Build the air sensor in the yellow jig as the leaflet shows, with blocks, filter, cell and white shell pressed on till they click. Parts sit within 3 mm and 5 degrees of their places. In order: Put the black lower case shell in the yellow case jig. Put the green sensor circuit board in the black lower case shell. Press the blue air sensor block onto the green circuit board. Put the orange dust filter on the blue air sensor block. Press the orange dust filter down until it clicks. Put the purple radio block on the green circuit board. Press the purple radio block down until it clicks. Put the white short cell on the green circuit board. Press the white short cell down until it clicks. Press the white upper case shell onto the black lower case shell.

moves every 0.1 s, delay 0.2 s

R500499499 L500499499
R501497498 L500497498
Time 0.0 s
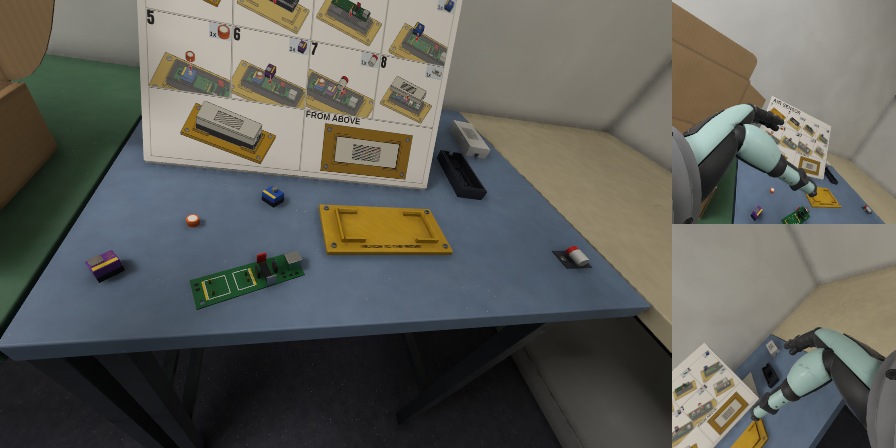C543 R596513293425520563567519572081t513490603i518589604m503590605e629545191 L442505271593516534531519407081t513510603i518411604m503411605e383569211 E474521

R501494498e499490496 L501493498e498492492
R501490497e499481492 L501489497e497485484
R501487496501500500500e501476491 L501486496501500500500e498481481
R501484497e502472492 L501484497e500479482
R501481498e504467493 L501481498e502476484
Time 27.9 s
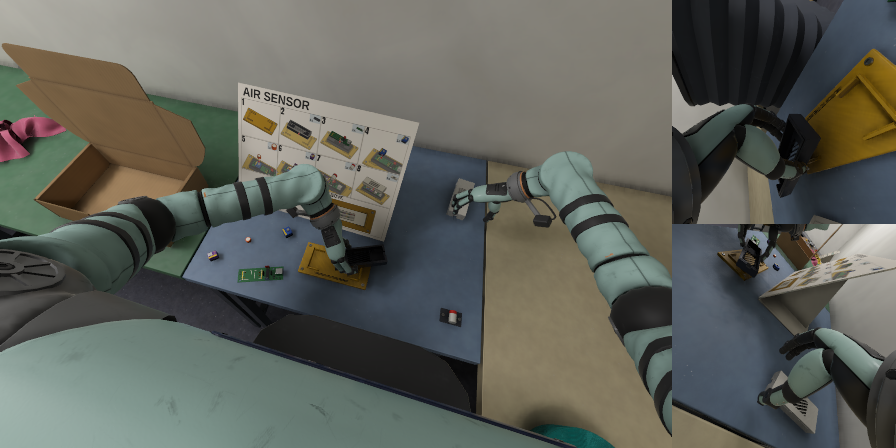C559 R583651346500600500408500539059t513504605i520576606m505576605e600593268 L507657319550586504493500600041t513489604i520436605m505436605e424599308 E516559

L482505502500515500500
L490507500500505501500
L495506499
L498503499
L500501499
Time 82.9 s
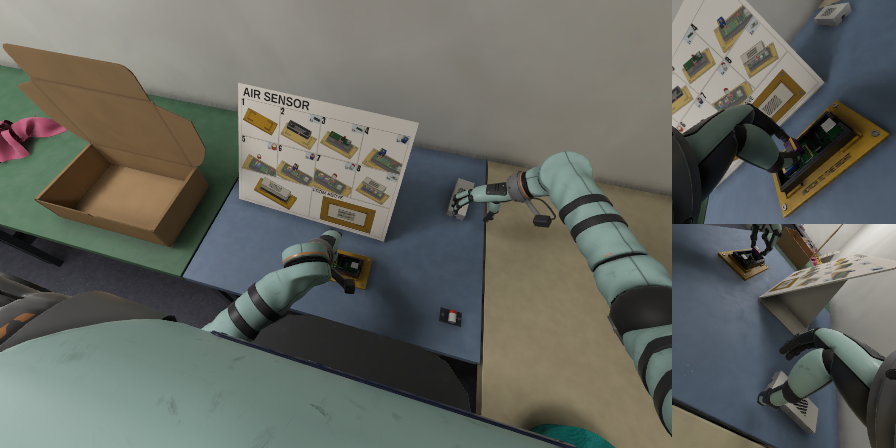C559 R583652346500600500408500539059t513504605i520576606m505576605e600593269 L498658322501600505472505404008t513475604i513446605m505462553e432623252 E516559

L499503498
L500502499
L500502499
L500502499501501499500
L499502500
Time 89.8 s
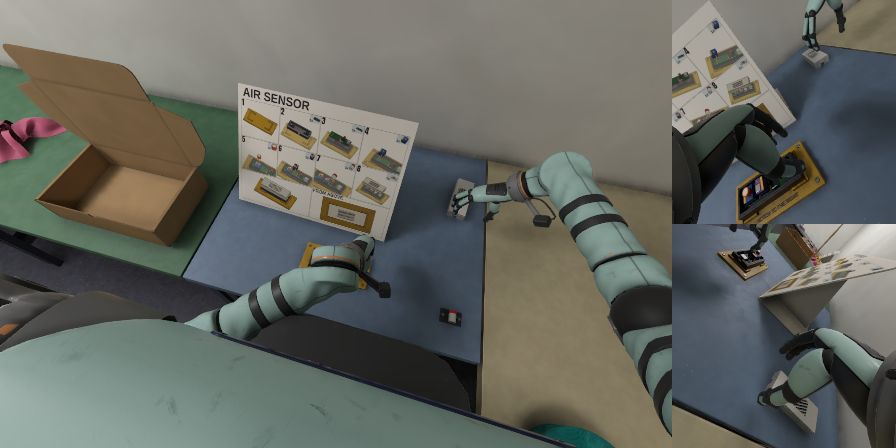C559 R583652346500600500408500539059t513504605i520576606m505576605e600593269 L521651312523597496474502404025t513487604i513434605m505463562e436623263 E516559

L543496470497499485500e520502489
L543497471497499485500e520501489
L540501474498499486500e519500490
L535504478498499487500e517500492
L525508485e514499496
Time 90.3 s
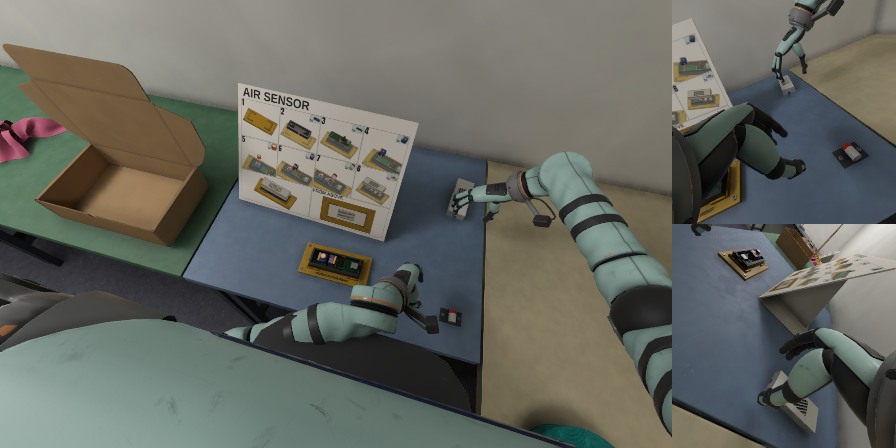C559 R583652346500600500408500539059t513504605i520576606m505576605e600593269 L546650296549587491476503403026t513487604i513434605m505463562e446624260 E516559

L515511491499500497500
L508509496
L503506498
L501502499
hold
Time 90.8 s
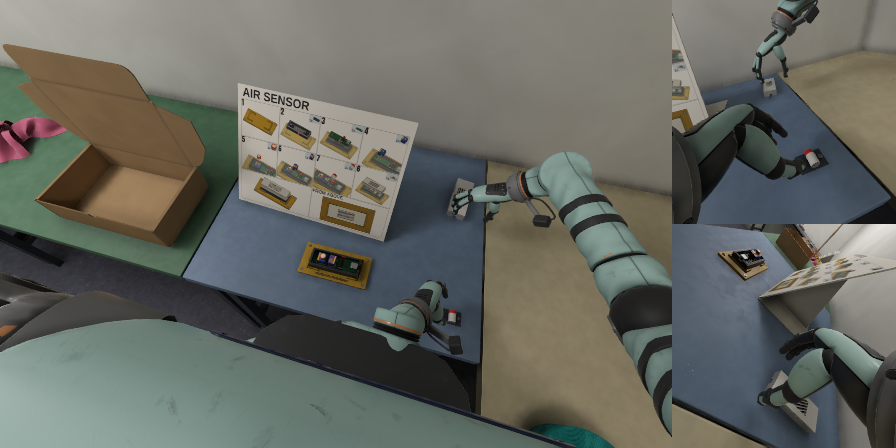C559 R583652346500600500408500539059t513504605i520576606m505576605e599593269 L557655290557582489477503403026t513487604i513434605m505463562e453624258 E516559

hold
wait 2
L503505499e503499509
L508513498500501500500e506498518
L511518497500502500500e510497523
L513520497e513495523
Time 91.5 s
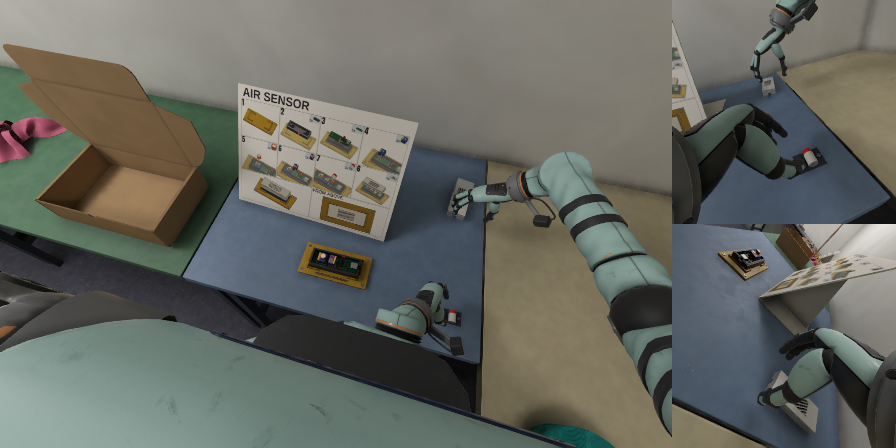C559 R583652346500600500408500539059t513504605i520576606m505576605e600593269 L558657290557582490477503403026t513487604i513434605m505463562e454623260 E516559

L510515498e512495517
L505508499e508496511
L502504498e505498508
L500502498e503498507
hold
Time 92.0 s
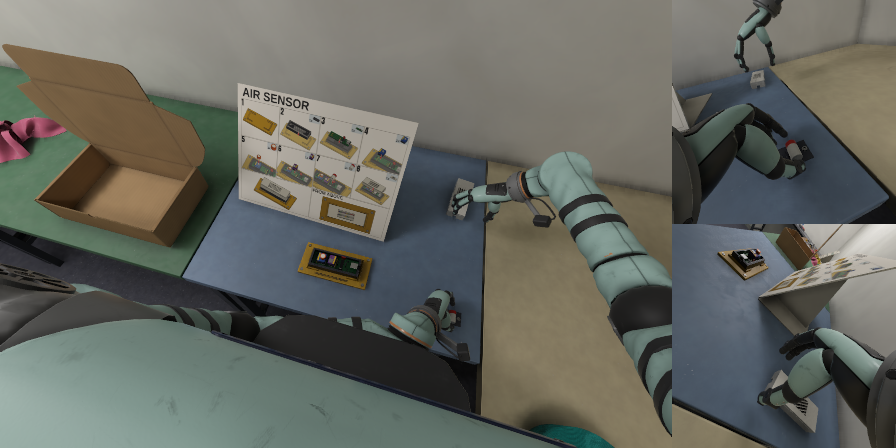C559 R583652346500600500408500539059t513504605i520576606m505576605e599593269 L564666289556582489476503403026t513487604i513434605m505463562e459621269 E516559

L499499500
hold
hold
Lt500497500i500503500
Lt500495500i500505500
Li500505500
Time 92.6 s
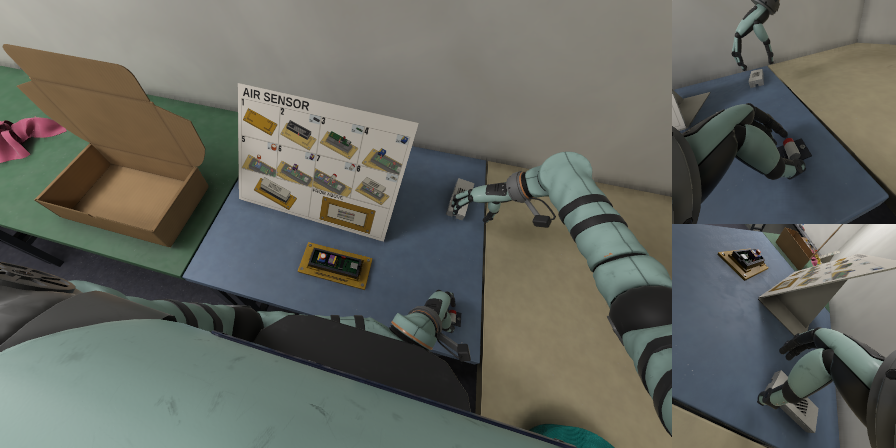C559 R583652346500600500408500539059t513504605i520576606m505576605e600593269 L565667289556582489476503403025t513487604i513434605m505463562e460621271 E516559

Lt500496500i500505500
Lt500497500i500505500
Lt500497500i500505500
Lt500497500i500505500
Lt500497500i500505500
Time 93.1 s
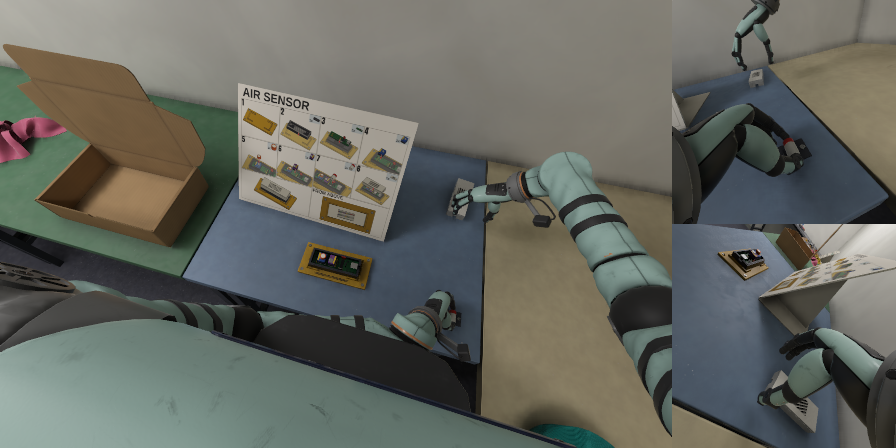C559 R583652346500600500408500539059t513504605i520576606m505576605e600593269 L565667289556582488476503403016t513481604i513442605m505463562e460621271 E516559

Lt500498500i501503499
Lt500493499i501508498m500500499
Lt501488497i502512496m500500497
Lt501487497
Lt501486496i502513496m500500497
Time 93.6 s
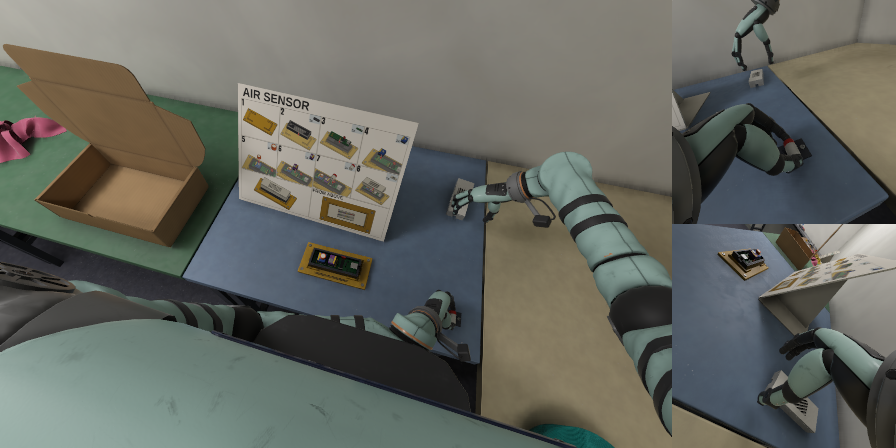C559 R583652346500600500408500539059t513504605i520576606m505576605e600593269 L565667289556582488476503403013t513480604i513444605m505463561e460621271 E516559

Lm500500497
hold
Lm500500497
hold
L499497499
L499491499t501487497m500500498e500499507
L498483500e498498513
L493473503e492499511
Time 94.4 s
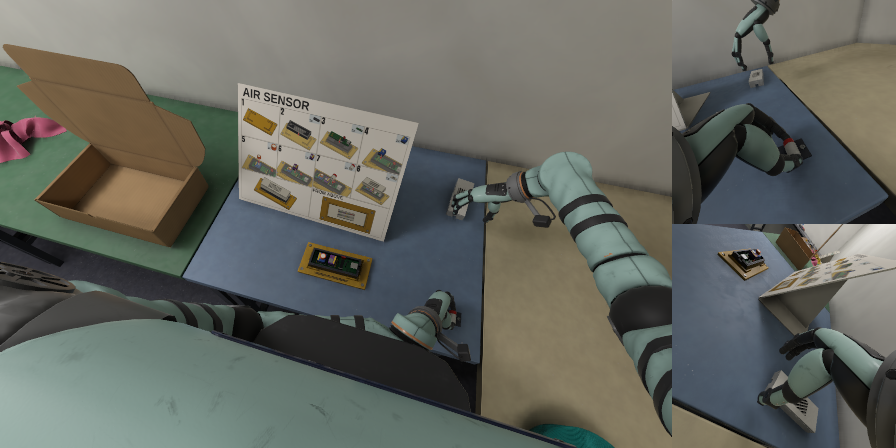C559 R583652346500600500408500539059t513504605i520576606m505576605e600593269 L565667289556582488476503403012t513479604i513445605m506463555e460621271 E516559

L485467506m500499499e485501507
L471476513e472502510
L459488519501501500500e461500514
L454495522e456499510
L453498523
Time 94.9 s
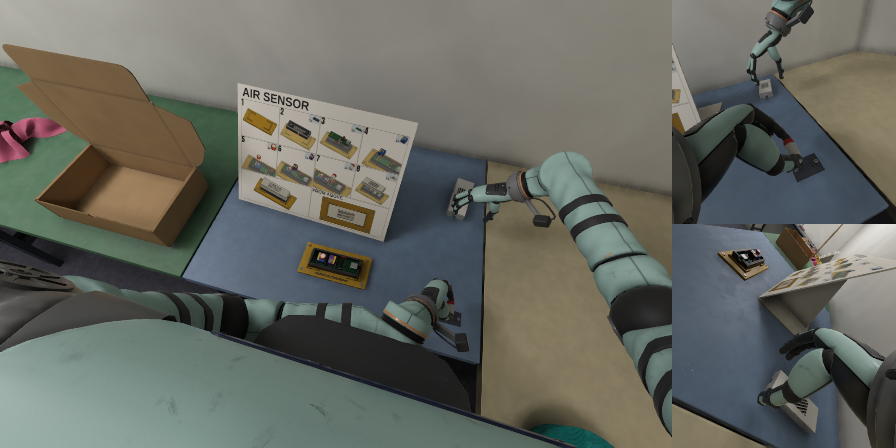C559 R583652346500600500408500539059t513504605i520576606m505576605e599593269 L557654292556582488476503403013t513479604i513445605m506462553e452621276 E516559

L453499524
L453499523e455486514
L453499522e455482515
L454499522500501500500
L454500522
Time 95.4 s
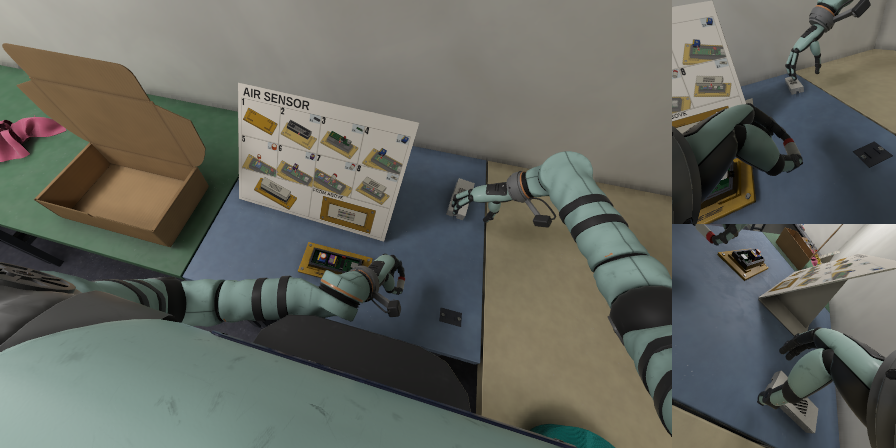C559 R583651346500600500408500539059t513504605i520576606m505576605e600593269 L532653305556582489475504403013t513479604i513445605m505462553e427617283 E516559

L455499522
L462501519e469477508
L471503514
L482506508
L492508503
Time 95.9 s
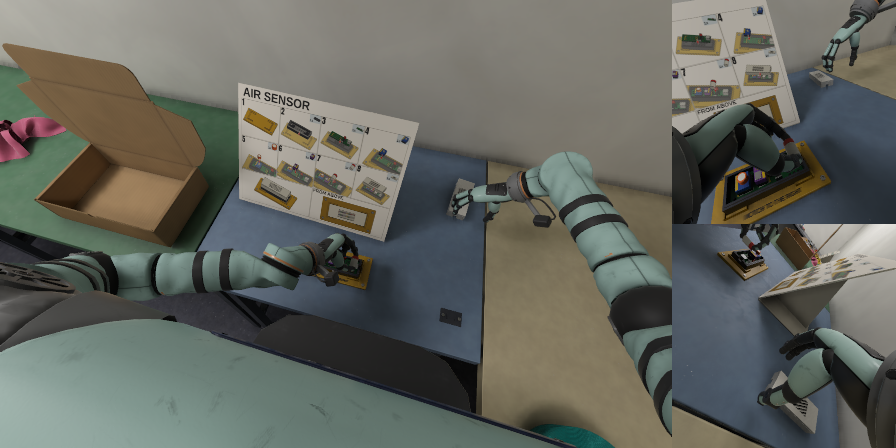C559 R583651346500600500408500539059t513504605i520576606m505576605e600593269 L508654317556582488474504404013t513479604i513445605m505462553e406605288 E516559

L497506501
L499504500
Lt502486497
hold
hold
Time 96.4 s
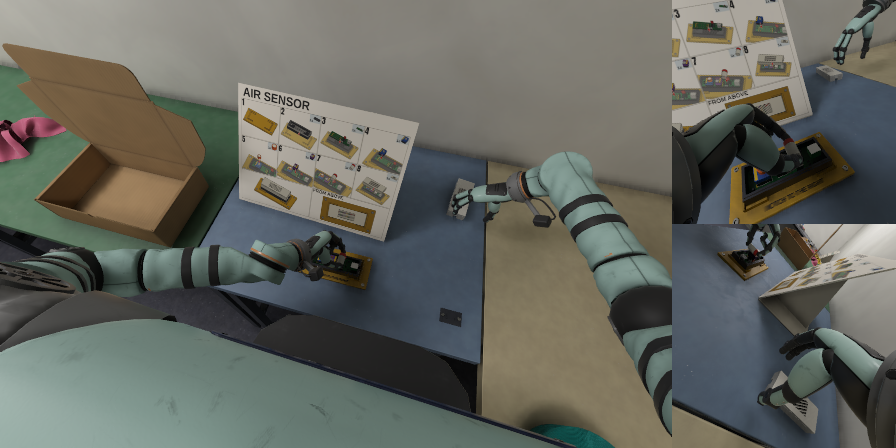C559 R583652346500600500408500539059t513504605i520576606m505576605e600593269 L503657320556582488474504404013t513479604i513445605m505462553e402603287 E516559

hold
hold
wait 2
L501500499
L501502498
L501503498500501500500
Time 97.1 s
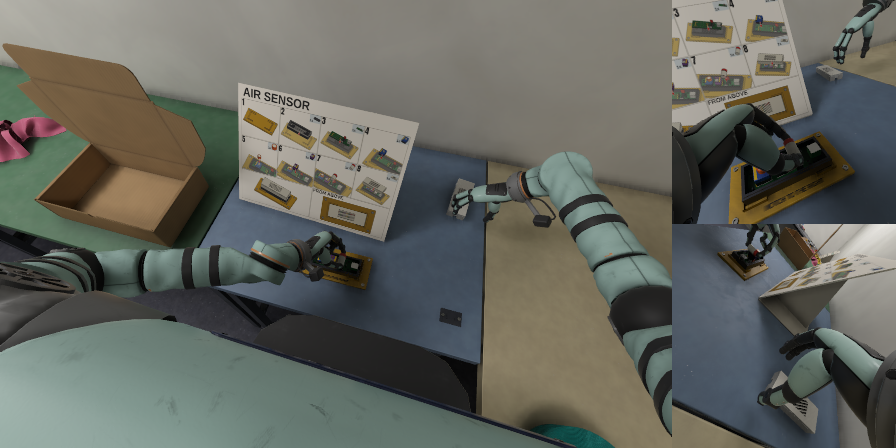C559 R583652346500600500408500539059t513504605i520576606m505576605e600593269 L503657320556582488474504404013t514479604i513445605m505462553e402603287 E516559

L500503499
L500502499
L500502499
L500502499
L500502499
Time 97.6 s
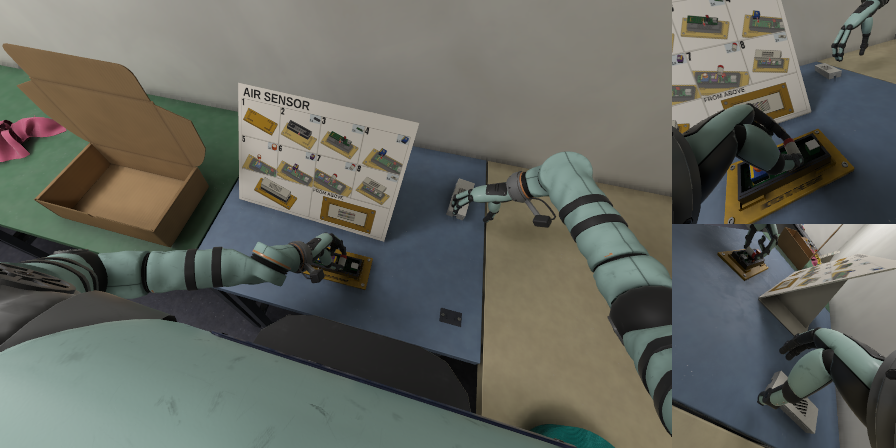C559 R583652346500600500408500539059t513504605i520576606m505576605e600593269 L503659320556582487473504404013t514479604i513445605m505462553e403604287 E516559

L500502499
L500502499
L500502499
L500499499
hold
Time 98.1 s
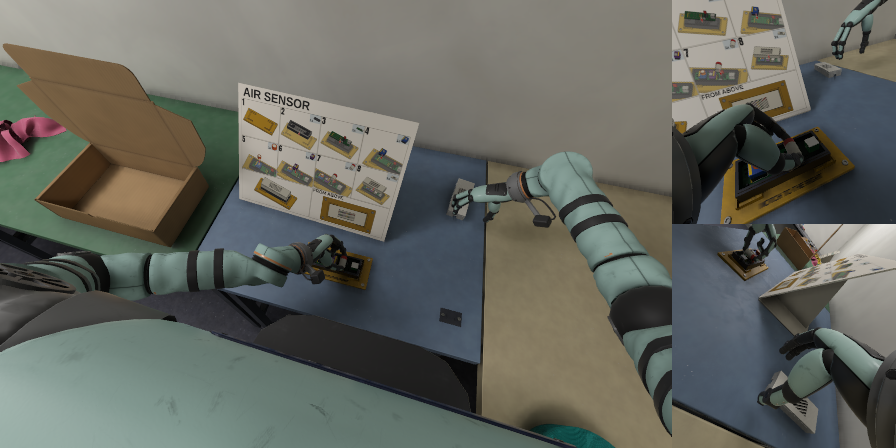C559 R583652346500600500408500539059t513504605i520576606m505576605e600593269 L504661320556582487473504404013t515479604i513445605m505462553e404604286 E516559

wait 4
Lt499489497i501510497
Lt500496499i500504499
Lt500501500i500499500
Lt500501500
Lt500502500i500499500
Lt500502500i500498500
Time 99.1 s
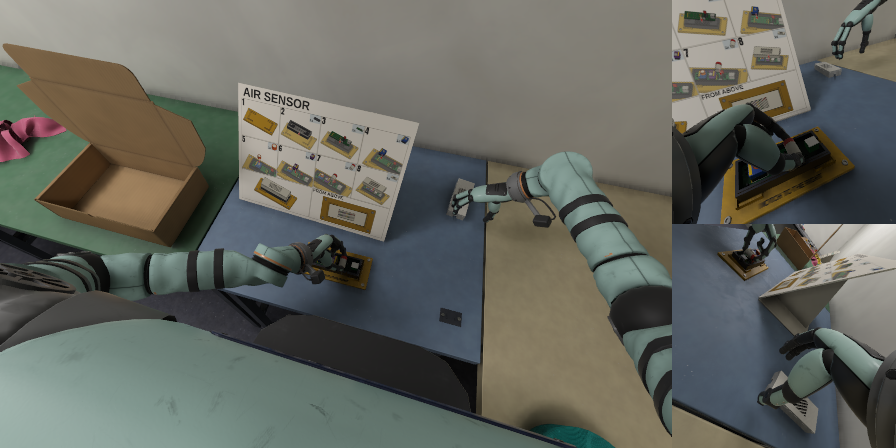C559 R583652346500600500408500539059t513504605i520576606m505576605e600593269 L504661320556582487473504404015t515480604i513443605m505462553e404604286 E516559

Lt500503500
Lt500502500
L500498499t499501500i500498500m500501503
L500495499m500500505
L500491499500500502500t498499500m500500505
L501491499502500511500m500500505
L502493499505500522500m500501504
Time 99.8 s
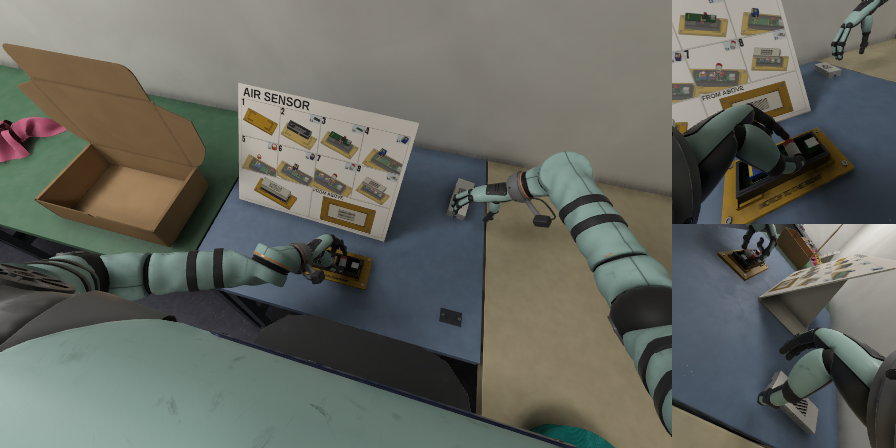C559 R583652346500600500408500539059t513504605i520576606m505576605e600593269 L504660320556582487473503404019t514483604i513440605m506463557e404604286 E516559

L503494498506500527500m500501503
L504494498506500527500m500500502
L504495498505500524500i500499500e531511508
L503496498504500519500e527509506
L501497498503500513500
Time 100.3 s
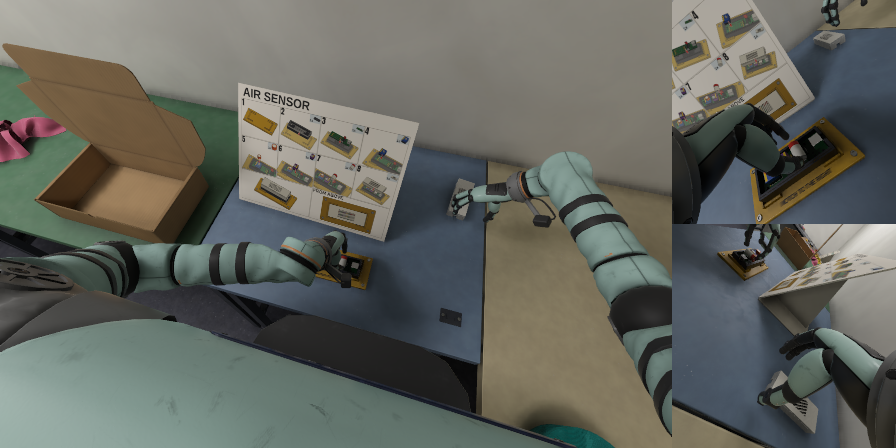C559 R583652346500600500408500539059t513504605i520576606m505576605e600593269 L504658320518598496473501404018t513482604i513440605m506463562e413607292 E516559

L500497499502500508500
hold
L500499499501500501500
hold
hold
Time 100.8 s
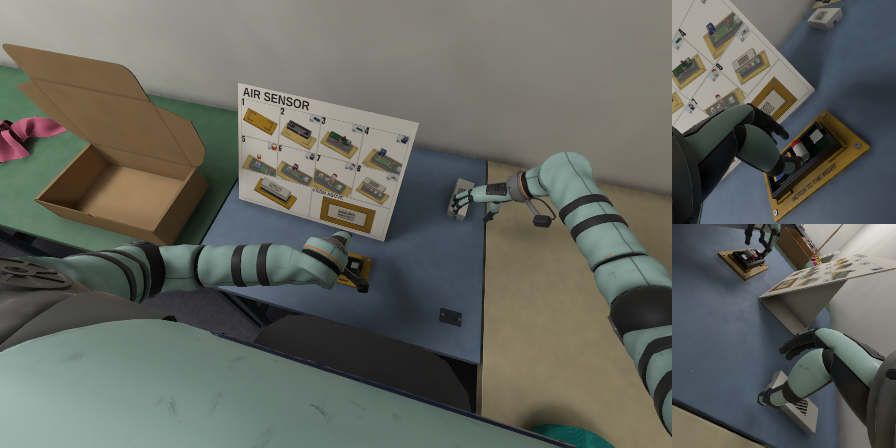C559 R583652346500600500408500539059t513504605i520576606m505576605e600593269 L504657320500600500472500404019t513482604i513439605m505463562e422610293 E516559

L501499504
L502499510
L503500512
L504502512
L502504508
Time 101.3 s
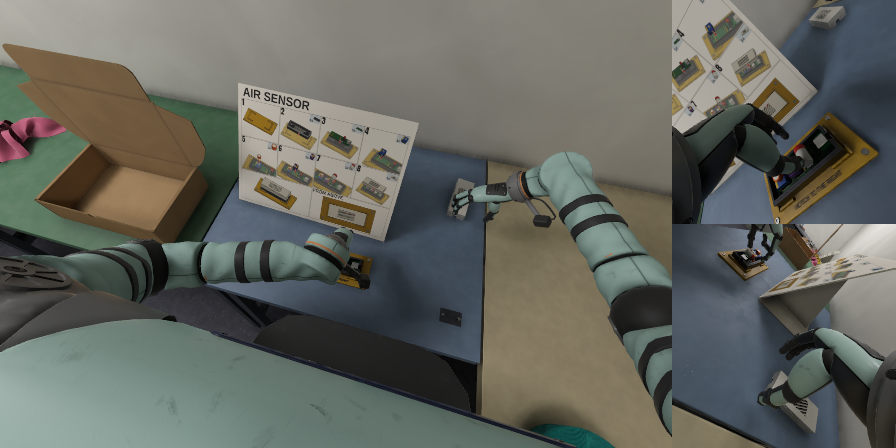C559 R583652346500600500408500539059t513504605i520576606m505576605e600593269 L505657323500600500473500404019t513482604i513439605m505463562e423610294 E516559

L500507502
L499508500
L499508499t500497500
L499509499500500500500t500497500
L498509500t501497500
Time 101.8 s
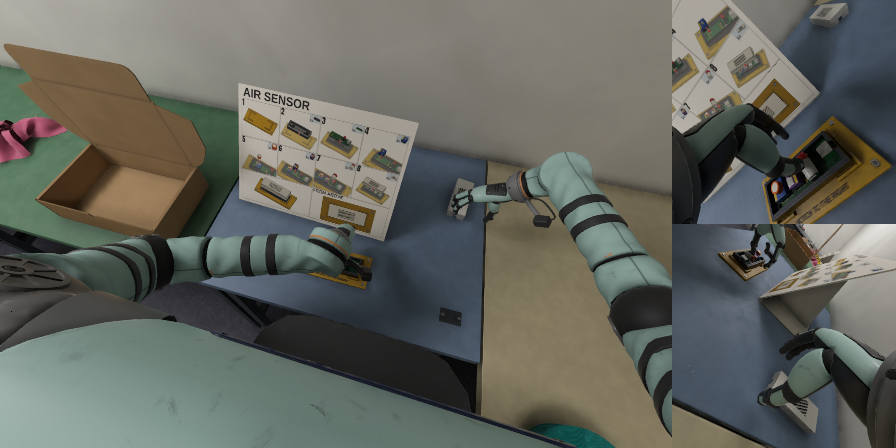C559 R583651346500600500408500539059t513504605i520576606m505576605e600593270 L506659326500600500472500404021t512484604i513439605m505463562e425609297 E516559

L498508500
hold
hold
L498504500
L498500500t502497501e498498501
L498494500e498498502
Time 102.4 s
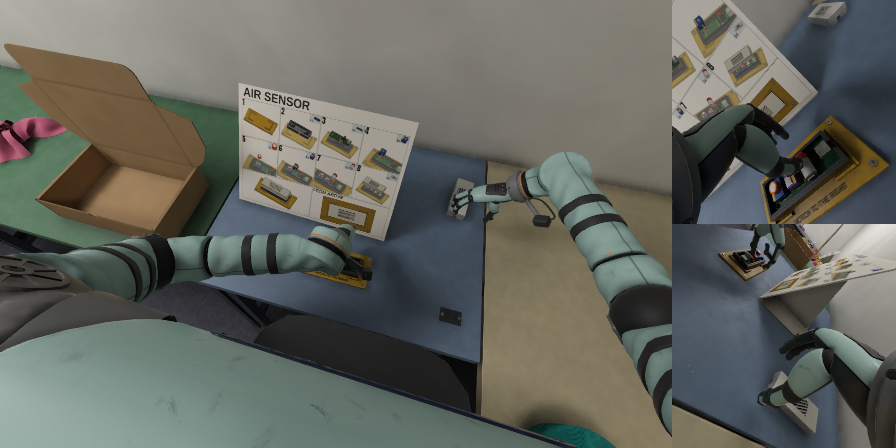C559 R583652347500600500408500539059t513504605i520576606m505576605e600593270 L506659326500600498472498404019t512483604i513439605m505463562e425609297 E516559

L499489500
L499485498t500501500
L499485498t499502500
L499488498
L500492499
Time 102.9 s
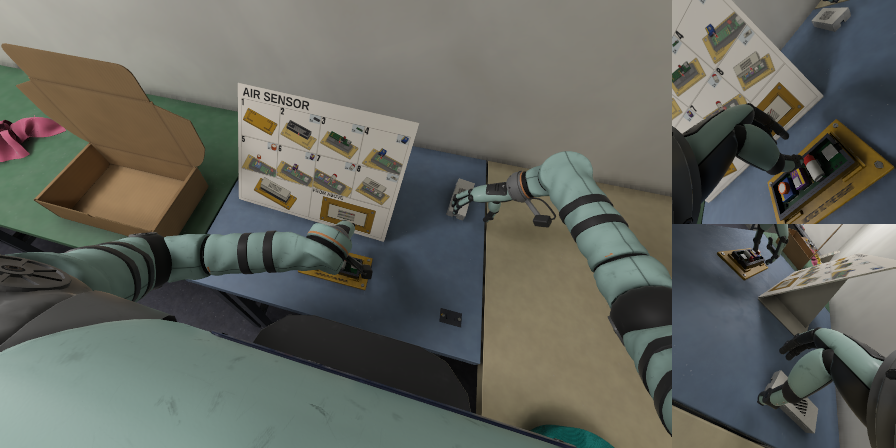C559 R583651346500600500408500539059t513504605i520576606m505576605e600593268 L505655325500600499472499404018t513481605i513439605m505463562e424609296 E516559

hold
hold
hold
hold
hold
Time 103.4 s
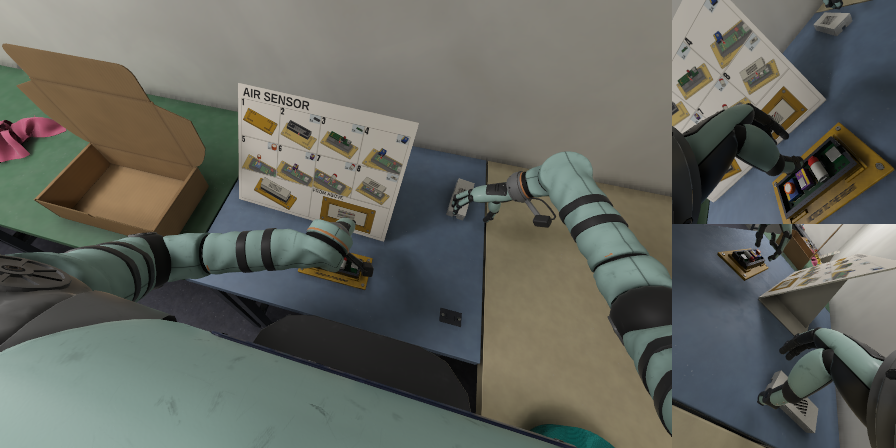C559 R583652346500600500408500539059t513504605i520576606m505576605e600593269 L505652326500600500472500404019t513482605i513439605m505463562e424609297 E516559

R499498501506500497500 L488494501499502496500
R498497505512501495500 L476489504498504492500
R496496508518501492500 L465484506496506489500e448468505
R495495509522501490500 L456481508495507487500e439455503
R495495511524501490500 L453479508494508485500e439446497
R496496512524501490500 L454479508494508485500e446442492
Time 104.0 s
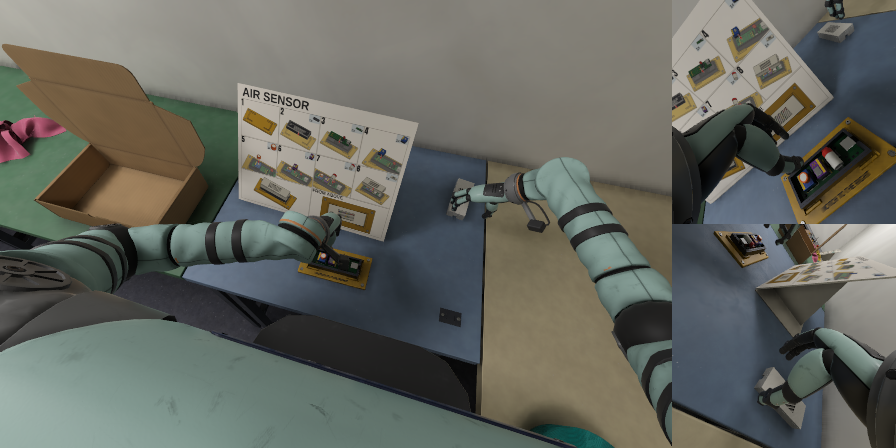C559 R582651349508598517408500540059t513504605i520576606m505576605e601597263 L496648327510599496467500406019t513482605i513439605m505463562e409601298 E516559

R497500512523501490500 L455480509493508486500
R499505513520501491500 L456480509493508486500
R502510512511501495500 L463483508494507488500
R504512509 L472486506495505491500
R503510506501500500500 L482490504496503494500
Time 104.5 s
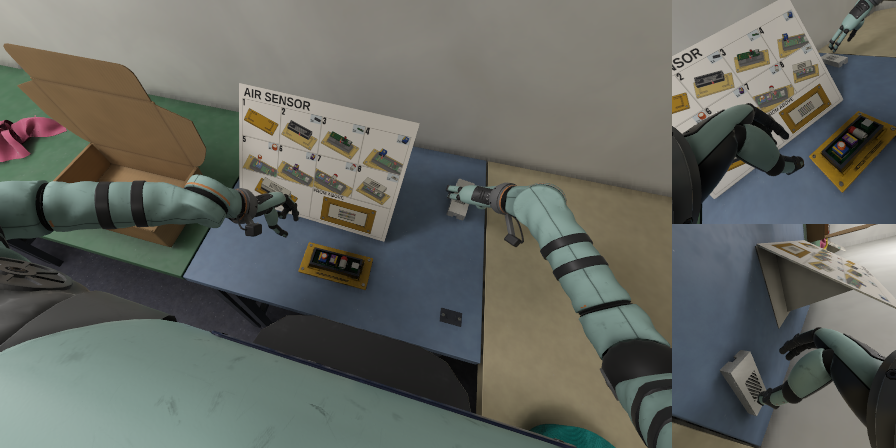C559 R582651358526580555409500542059t513504605i520576606m505576605e599605254 L473638332535592481453500412019t513482605i513439605m505463562e383569295 E516559

R502506502 L489493503498502496500
R502501500 L495496501
hold
R500498498 L500498497500500500500
hold
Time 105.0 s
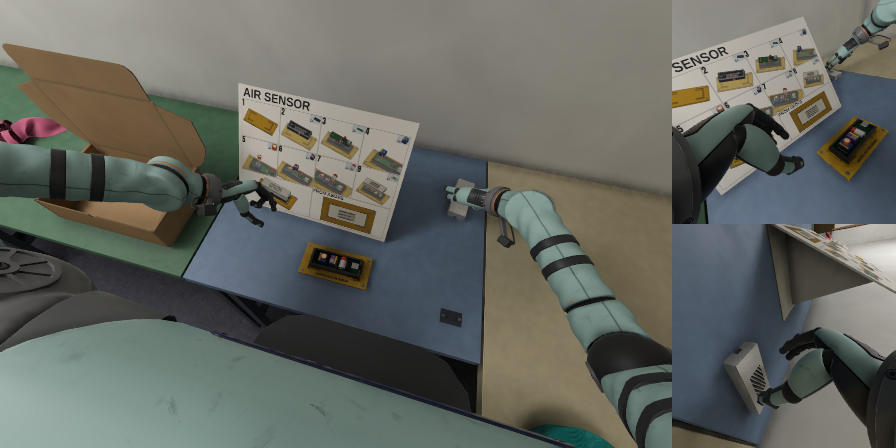C559 R583655361527578557409500542059t513504605i520576606m505576605e596605257 L463633334543586474448500415019t513482605i513439605m505463562e381551297 E516559

L501499499
hold
hold
hold
hold
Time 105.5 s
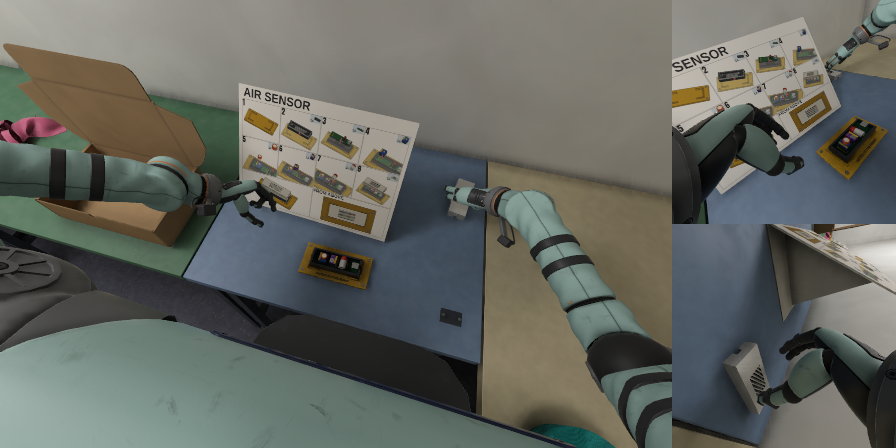C559 R583655361527578557409500542059t513504605i520576606m505576605e596605257 L463633334543586474448500415019t513482605i513439605m505463562e381551297 E516559

hold
L501498498
L502498497
hold
hold
hold
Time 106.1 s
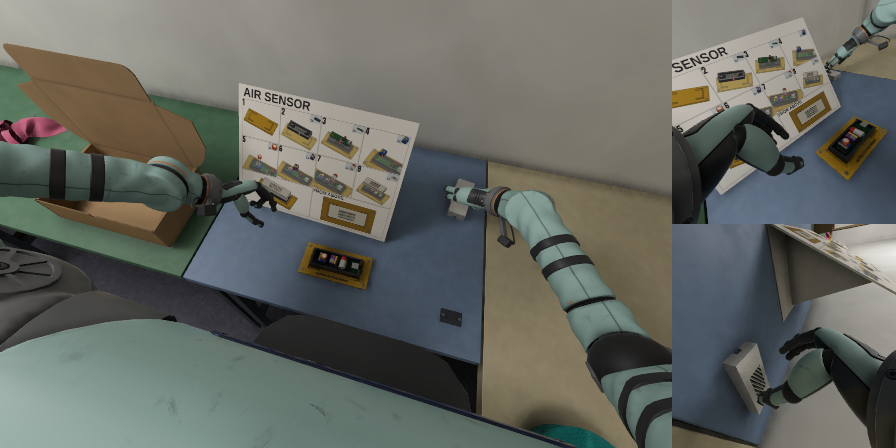C559 R583655361527578557409500542059t513504605i520576606m505576605e596605257 L463633334543586474448500415019t513482605i513439605m505463562e381552297 E516559

R502505504
R505512509
R507517512
R507519514
R506515510
